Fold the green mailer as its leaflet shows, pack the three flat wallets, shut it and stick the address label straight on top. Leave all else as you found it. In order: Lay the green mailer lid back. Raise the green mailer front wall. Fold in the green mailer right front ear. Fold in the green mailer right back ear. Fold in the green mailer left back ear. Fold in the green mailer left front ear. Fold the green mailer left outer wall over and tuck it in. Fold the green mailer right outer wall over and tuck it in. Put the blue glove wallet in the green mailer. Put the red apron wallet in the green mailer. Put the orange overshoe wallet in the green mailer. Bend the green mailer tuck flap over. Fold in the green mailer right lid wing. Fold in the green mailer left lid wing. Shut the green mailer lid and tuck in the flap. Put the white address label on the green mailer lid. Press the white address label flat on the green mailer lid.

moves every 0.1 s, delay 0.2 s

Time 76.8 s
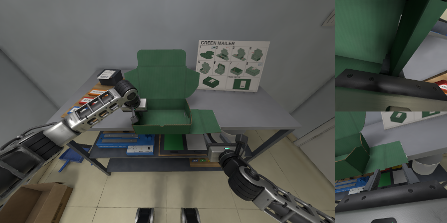C545 R551609317500537593600501500060e608584225 L463612352500594533400500500009e412574285 E500546

R499516508523500500500e483515502
R499512517520500500500e481518510
R498505526512499498500e484515517
R498496532505499495500
R498487524501500486500
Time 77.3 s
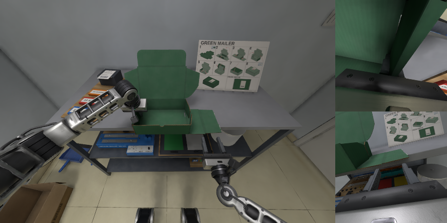C545 R550618321500497600600499500060e599591219 L463612352500594533400500500009e412574285 E500546

R496481509499500476500
R494477502500500471500
R494477503500500469500
R494478504500500469500
R493479505500500469500
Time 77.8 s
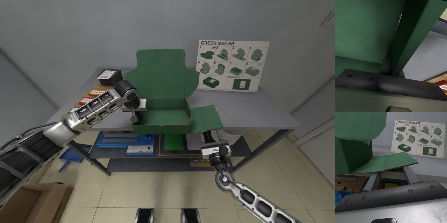C545 R548609329498495600593462500060e597593224 L463612352501595533400501500009e412574285 E500546

R491481505501500469500e503499510
R487482505501500469500e502500513
R484484504500500468500
R483485504500500468500
R482488503500499469500
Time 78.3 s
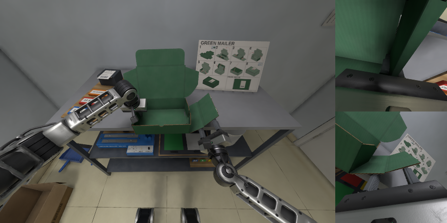C545 R543599331496497600556417500060e599592228 L463612352501595533400501499009e412574285 E500546

R482490502500500469500
R481492502500500469500
R479493502500499469500
R481495507500499468500e492503522
R483496514500500468500e491502527
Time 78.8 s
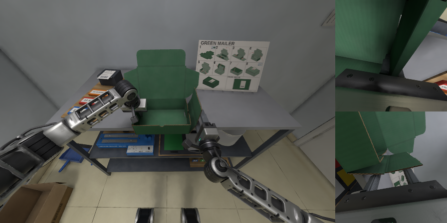C545 R533592332495500600501400500060e595595235 L463612352500595533400500499009e412574285 E500546

R485499519500500469500
R487501520500500469500
R488502514500499469500
R489503506500499469500
R490505502499500469500
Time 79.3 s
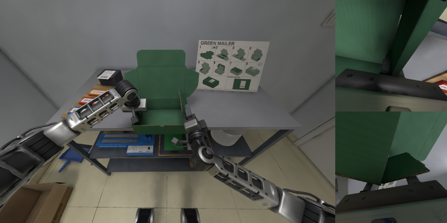C545 R525591340496503600445417500060e590596249 L463612352500595532400500499009e412574285 E500546

R491506501499500469500
R492508501494499471500
R494510502487498474500e497495518
R495511503481497477500e498492521
R497513503478496479500
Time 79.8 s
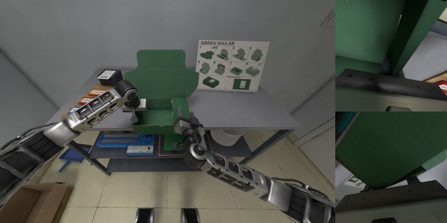C545 R520593341498511599409459503060e587595256 L463612352500595532400500499009e412574285 E500546

R497514502476494482500
R498514501475494485500
R498510500482496490500
R499505500492498496500
R500503500
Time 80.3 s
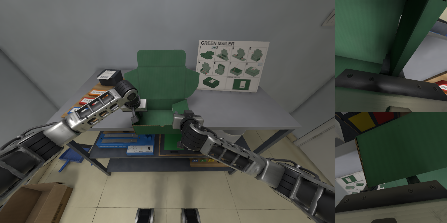C545 R519599342500550587400493503060e585590268 L463613352500595532400500499009e412574285 E500546

hold
R501502501499500500480
R505506506490498498500
R509510513479496496500
R506512519473496497500
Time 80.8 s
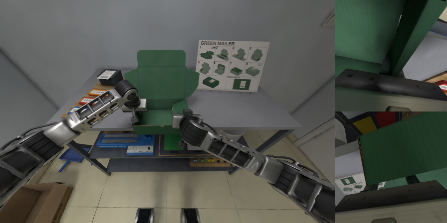C545 R520601342500555583400496502048e584589270 L463613352499595532400500499009e412574285 E500546

R507515520471499497500
R505517520470500498500
R503517520471500499500
R502511513481500500500
R501504505493501500500
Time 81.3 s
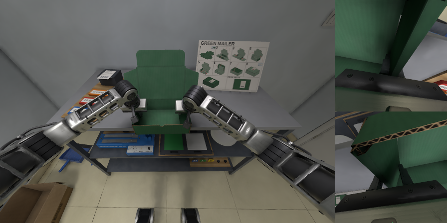C545 R522608351499589545400500497041e579581283 L463613352499595532400500498009e412574285 E500546

hold
hold
R502501502501500500467
R504501501
R505501501
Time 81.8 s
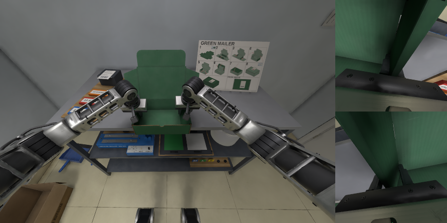C545 R522610353499594534400499498041e574578288 L463613352500595532400500499009e412574285 E500546

R505501501
R505501501
R504501501
R502500501
R502499501
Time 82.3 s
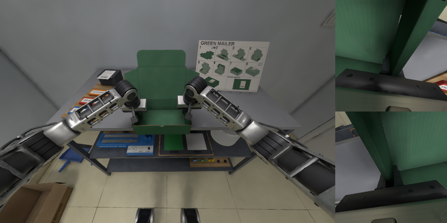C545 R524609353498594534400498498012e576578287 L463613352500595532400500499009e412574285 E500546

R501497501
R501497501
R501497501
hold
hold
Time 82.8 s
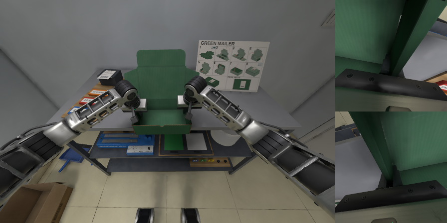C545 R525609353499594534400500498010e576577288 L463613352500595532400500500009e412574285 E500546

hold
R501504502
R501510502
R501513501
R501517501
R501521500e497508495
